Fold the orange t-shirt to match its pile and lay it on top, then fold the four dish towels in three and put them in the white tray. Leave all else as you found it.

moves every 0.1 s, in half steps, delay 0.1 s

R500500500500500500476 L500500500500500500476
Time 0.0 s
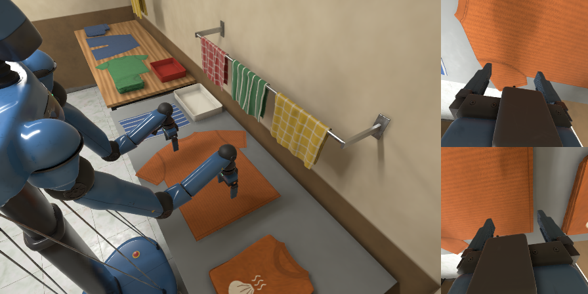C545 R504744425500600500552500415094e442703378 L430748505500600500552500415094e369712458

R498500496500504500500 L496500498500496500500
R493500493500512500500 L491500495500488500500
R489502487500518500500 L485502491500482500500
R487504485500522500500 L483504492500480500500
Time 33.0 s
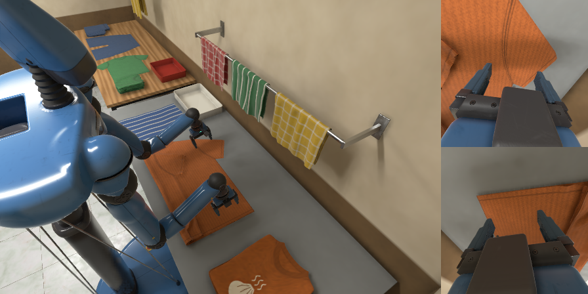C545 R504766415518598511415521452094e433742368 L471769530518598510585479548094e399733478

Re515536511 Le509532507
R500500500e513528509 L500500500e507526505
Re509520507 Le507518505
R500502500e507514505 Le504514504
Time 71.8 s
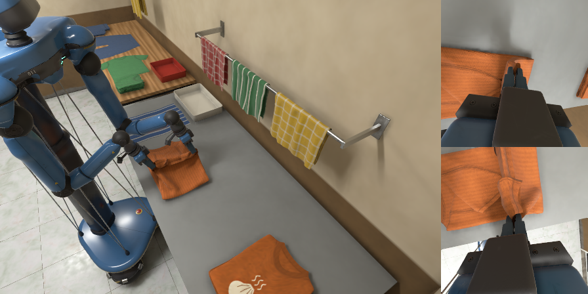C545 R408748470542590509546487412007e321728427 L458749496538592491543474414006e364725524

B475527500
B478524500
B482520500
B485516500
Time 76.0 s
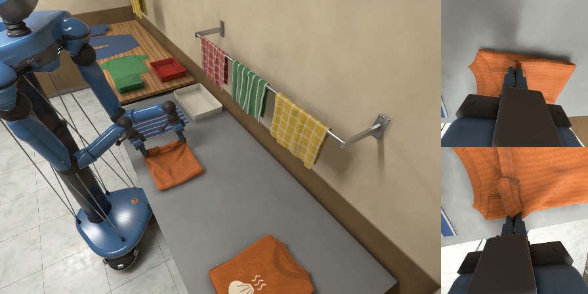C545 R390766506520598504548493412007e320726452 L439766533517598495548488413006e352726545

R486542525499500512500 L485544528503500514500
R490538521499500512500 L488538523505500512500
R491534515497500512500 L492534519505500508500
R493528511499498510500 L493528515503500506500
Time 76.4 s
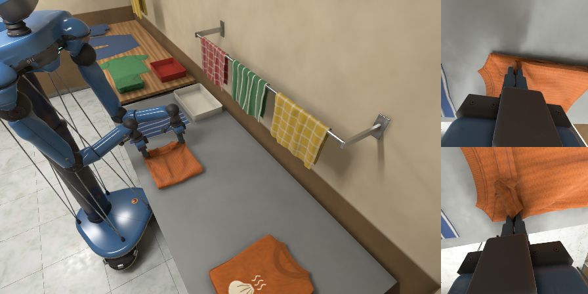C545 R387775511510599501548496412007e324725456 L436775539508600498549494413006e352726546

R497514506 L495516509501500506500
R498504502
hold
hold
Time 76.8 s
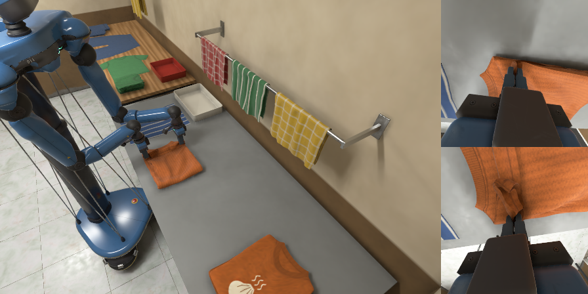C545 R386778512507600501549498413007e324725456 L436778541505600498549496413006e353726546

hold
hold
hold
R498500500500500504540 L498498500504500502540
R498498502503502506540 L498498502507500505540
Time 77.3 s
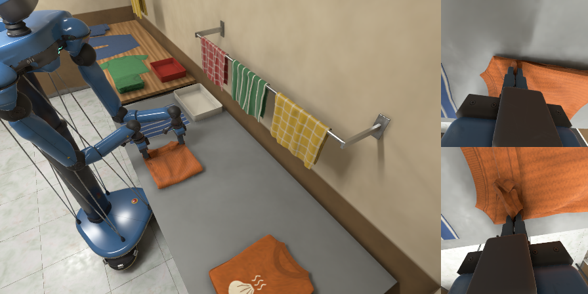C545 R386778512507600501549498413007e325725456 L436778541505600499549497413006e353726546

R498498504505502506540 L498498504507500507540
R498498504507500507540 L498498504509500507540
R498498502507500507539 L496498502509500507537
R498498502505500506500 L498498502507500505500
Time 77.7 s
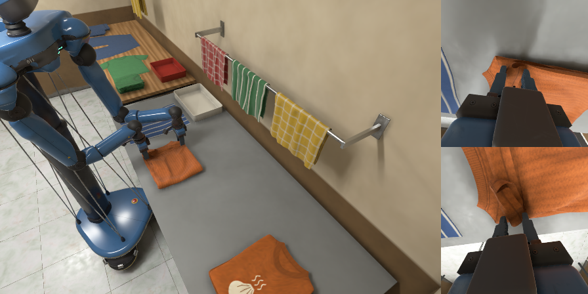C545 R386778513502600505548504413047e326725456 L435778542500600505549504413046e356725545

hold
hold
hold
hold
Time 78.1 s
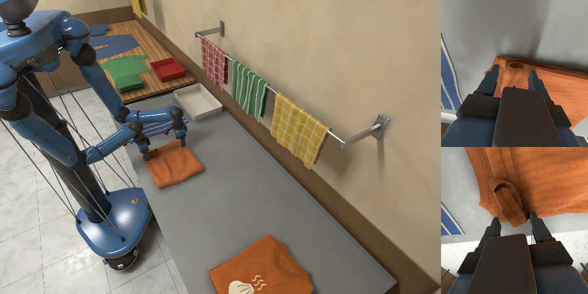C545 R386778513500600507548506413065e326725457 L435778542498600507549507413064e357725545

hold
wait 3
R506502499504500504500 L498506498502500504500
R514506501509500507500 L496512496505500506500
R514508503511498509500 L495512494506500503500
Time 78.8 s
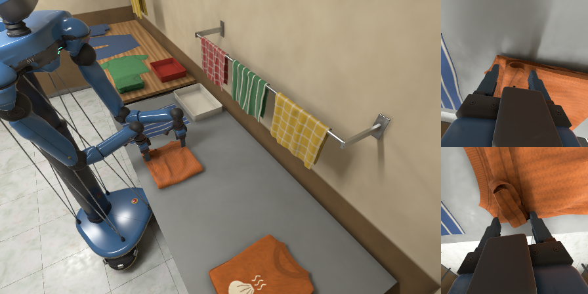C545 R387778513497599510548510413065e327725457 L434779541496600508548509413064e358724545

R511506505509498509500 L498510496506500503500
R505502506509500509500 L496506500505500506500
R501500508511500509500 L496502504505500506500
R495498513513500507500 L493500511506500503500
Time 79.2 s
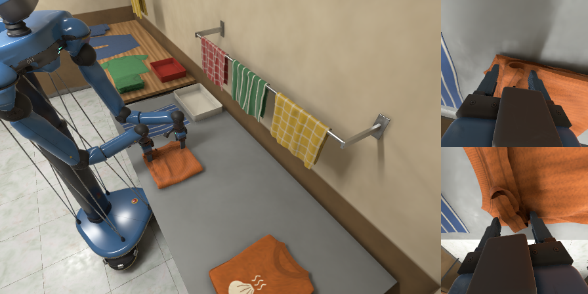C545 R389779514490598518548520415065e330724457 L434781541492599513548515414064e359724544

R490496519513500507500 L490498517506500503500
R484496524513500507500 L484498524504500504500
R483496528513500507500 L483498530504500504500
R483496530513500507500 L483498530506500503500
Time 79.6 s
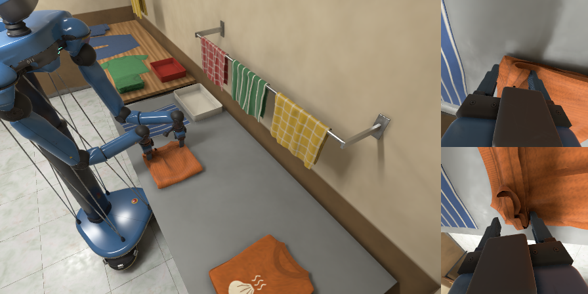C545 R386779519485595527546531417065e330724457 L431780546490598517548520414064e357724545

R483496530513500509500 L483500530506500503500
R485496528513500509500 L483500528506500503500
R485496528513500507500 L484498526506500501500
R485496528513500505500 L484498526504500502500
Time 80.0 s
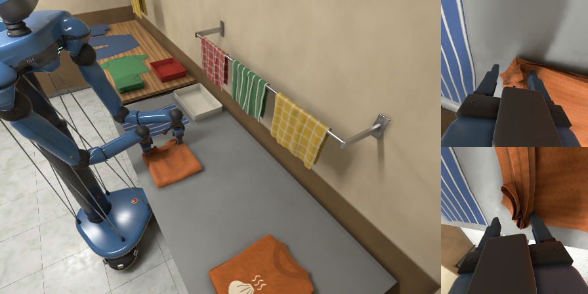C545 R382778526479591536544542421065e330724457 L427780553488597521547524415064e355725546

R484498526513500507500 L484500526504500504500
R486498523511500507500 L486500525506500503500
R488496521511500505500 L490498521
R491494515511500505500 L493498515
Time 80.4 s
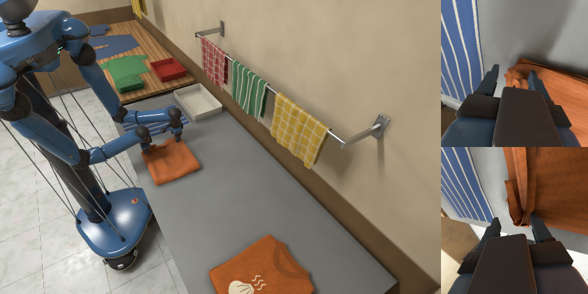C545 R379777531475587544542550424065e330724457 L424780558486596524547528416064e353726546

R495492507509500505500 L495494511
R494482503 L497484508498500500500
R494472501502500502500 L497476506498500498500
R494464499504500502500 L498468504496500498500
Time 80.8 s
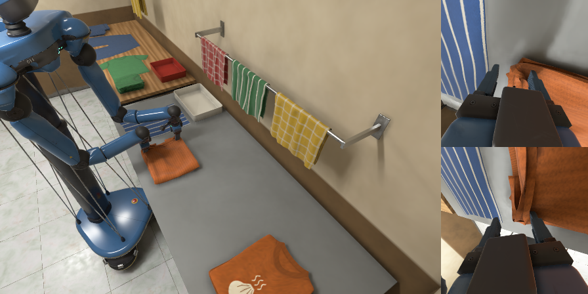C545 R378773532473584547541554427065e329724457 L424777560487596523547527416064e351726547

R494464499504500502500 L500466502496500498500
R496476498 L500478502
hold
L500500500
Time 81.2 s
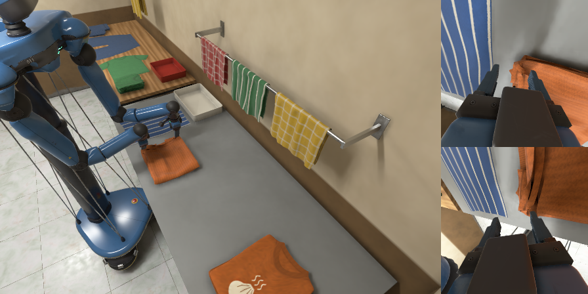C545 R377768532473583549540556428065e329724456 L424772560488597521547525415064e352726547

hold
hold
hold
R509492489499504492529 L503494494498500498490
R520484478501506484500 L507490485498500496500
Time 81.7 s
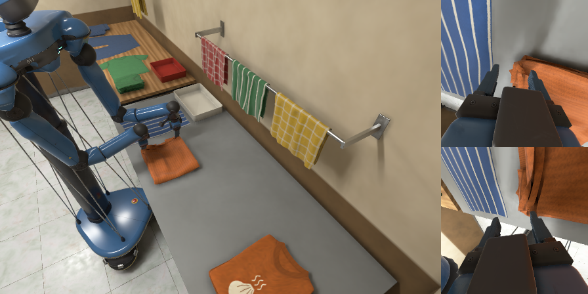C545 R377768532473583549541556427065e328725456 L424772560488597521547525415064e352726547

R525480472500508480500 L510490481498500496500
R527478469500510478500 L512488479498500496500
R531476465502510474500 L514488477497500494500
R535474463501510472500 L516488474495500494500
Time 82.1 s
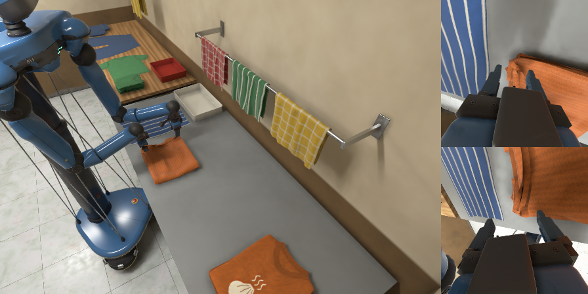C545 R383763525491586550544549425094e323726451 L426770556491598519548521415054e353726546

R536474460501512470500 L517486470495500494500
R540472458501514470500 L517486468495500494500
R544470456501514468500 L519488466495500492500
R544468454501514466500 L521488466495500492500
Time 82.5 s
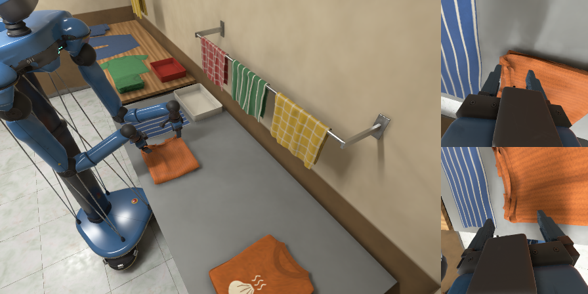C545 R392757516516585551547539421094e316727446 L430767549495599516549516414054e355725545

R546468452501514464500 L523490464495500494500
R547468449501514466500 L524492460496502496500
R547468447503514468500 L526492457496502496500
R549468447503512468500 L526492457496500498500
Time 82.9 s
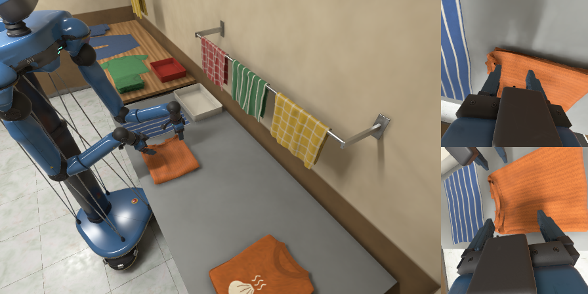C545 R402750505542577548547527416094e308728441 L435765540499599513549512413054e359724543

R549468447503512468500 L526492455496500500500
R549468447503512468500 L526494453494500501500
R549466447505512467500 L528494453
R549468447505512469500 L530494453496500498500
